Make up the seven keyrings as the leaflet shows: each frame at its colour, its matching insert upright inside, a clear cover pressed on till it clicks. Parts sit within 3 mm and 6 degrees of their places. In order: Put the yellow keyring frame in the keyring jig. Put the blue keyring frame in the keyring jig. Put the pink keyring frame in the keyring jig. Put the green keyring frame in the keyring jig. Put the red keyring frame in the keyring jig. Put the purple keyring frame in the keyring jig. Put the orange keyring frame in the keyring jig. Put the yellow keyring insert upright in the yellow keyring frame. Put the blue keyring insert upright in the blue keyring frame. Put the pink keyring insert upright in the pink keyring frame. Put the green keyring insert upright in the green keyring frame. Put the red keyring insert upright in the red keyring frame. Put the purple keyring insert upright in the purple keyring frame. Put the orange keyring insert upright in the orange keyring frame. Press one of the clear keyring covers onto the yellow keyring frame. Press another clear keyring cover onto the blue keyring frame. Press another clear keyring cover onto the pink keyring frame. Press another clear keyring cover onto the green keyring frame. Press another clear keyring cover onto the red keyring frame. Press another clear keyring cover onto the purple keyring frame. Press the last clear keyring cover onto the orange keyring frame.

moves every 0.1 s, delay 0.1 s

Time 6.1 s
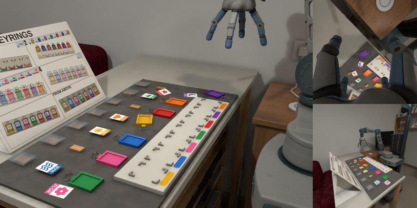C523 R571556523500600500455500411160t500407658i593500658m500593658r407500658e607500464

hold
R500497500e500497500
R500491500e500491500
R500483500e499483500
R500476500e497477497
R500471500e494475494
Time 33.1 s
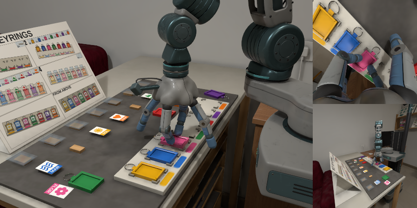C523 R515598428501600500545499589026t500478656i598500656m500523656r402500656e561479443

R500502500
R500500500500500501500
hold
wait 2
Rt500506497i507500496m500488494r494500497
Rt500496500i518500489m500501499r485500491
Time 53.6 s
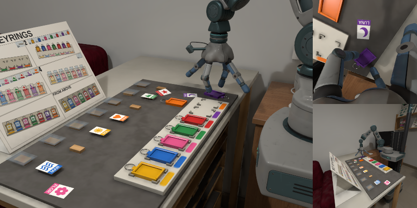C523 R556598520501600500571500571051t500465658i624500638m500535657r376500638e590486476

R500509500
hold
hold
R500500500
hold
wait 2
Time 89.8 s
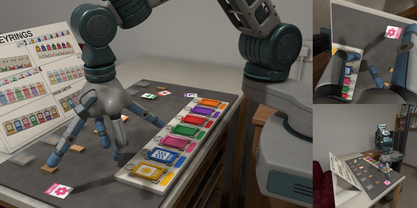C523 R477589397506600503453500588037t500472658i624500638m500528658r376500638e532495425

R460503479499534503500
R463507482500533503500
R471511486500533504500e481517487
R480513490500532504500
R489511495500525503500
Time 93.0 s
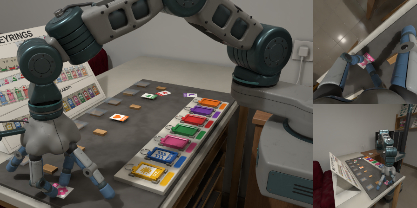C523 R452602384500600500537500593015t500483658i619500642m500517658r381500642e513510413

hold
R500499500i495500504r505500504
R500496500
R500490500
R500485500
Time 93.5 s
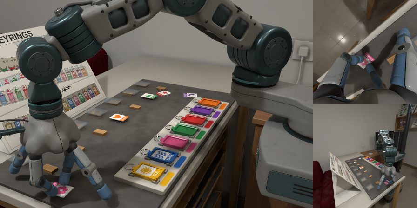C523 R452601384500600500537500593015t500483658i613500647m500518658r387500647e513510413

R502480502
R504476504
R510476507
R517481511500499500500
R522488515500494500500
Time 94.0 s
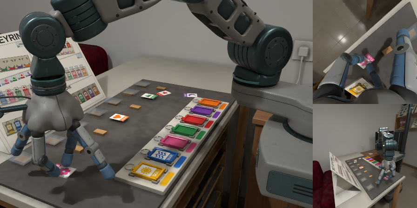C523 R454591386500600500537500593015t500483658i612500648m500518658r388500648e517504416

R524494518500487500500
R525498518500479499500e521491517
R526499518501472499500
R526500518500468500500
R525500518500466500500
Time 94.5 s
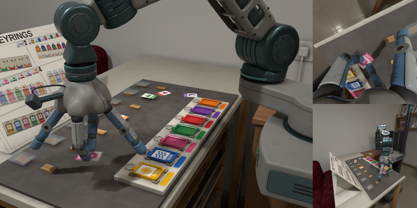C523 R469588396499600500502500600015t500483658i612500648m500518658r388500648e528497424

R525500518500465499500
R525500518500465499500
R526500518500465499500
R526500518501466499500
R525500518500466500500
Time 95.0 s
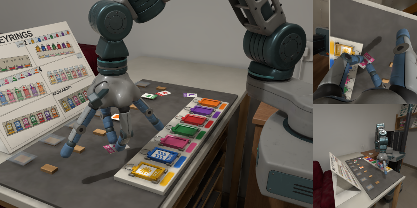C523 R482588405500600500442500581015t500483658i612500648m500518658r388500648e540491431

R525500518500465500500
R525499518500465499500
R525499518501466499500
R525500518500466499500
R526500518500465499500
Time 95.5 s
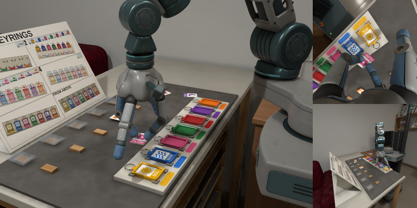C523 R496588415499600500405499530015t500483658i612500648m500518658r388500648e552486438

R525500518500465500500
R523501516500465500500
R521502515500466499500
R518503513501466499500e516499506
R515504510501465500500
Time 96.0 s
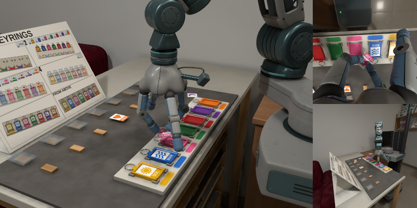C523 R507588423500600499404499473015t500483658i612500648m500518658r388500648e563482443

R513505508500465500500
R509506507500466499500
R507507506500468499500
R506506504500473500500
R504505503500480500500
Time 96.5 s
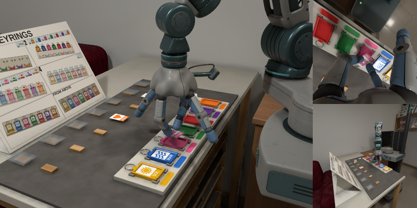C523 R513591427500600500438500421015t500483658i612500648m500518658r388500648e567482445

R503504502500489500500
R501503501500496500500
hold
R501500500501500500500
hold
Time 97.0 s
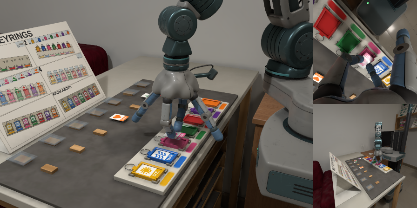C523 R514593428500600500455500411015t500483658i612500648m500518658r388500648e567482445

R500500500500500500500
hold
hold
hold
R501506500
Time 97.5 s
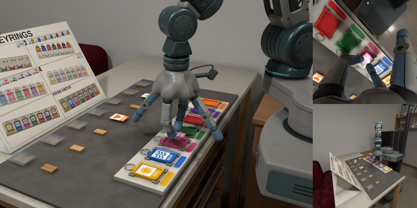C523 R515593428500600500455500411015t500483658i612500648m500518658r388500648e567482445

R501511501
R500511500
R499508500
R500504500
hold
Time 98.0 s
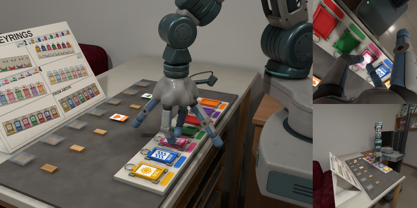C523 R515598428500600500455500411015t500483658i612500648m500518658r388500648e564483444

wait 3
Rt500502499i502500498m500496498r498500499
Rt500496499i506500495m500502499r494500495
Rt500490500i510500492m500509500r491500493
Rt500488500i510500492m500512500
Rt500489501i507500494m500511501r494500495
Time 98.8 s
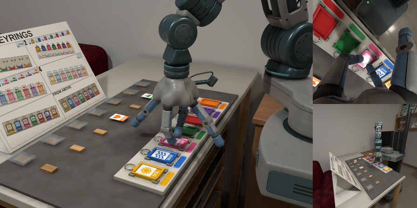C523 R515598428500600500455500411017t500482657i615500645m500518657r384500645e564483444

Rr495500496
Rt500499500m500502500
hold
R500495500
R500487501
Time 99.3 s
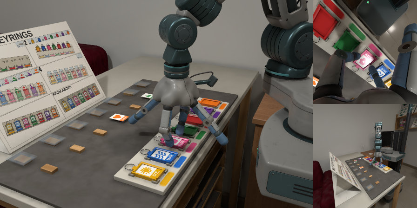C523 R515598428500600500455500411040t500470658i624500638m500529658r376500638e564483444

R497480510
R494476526
R491481540500503500500
R490491549500510499500
R489498554499519499500
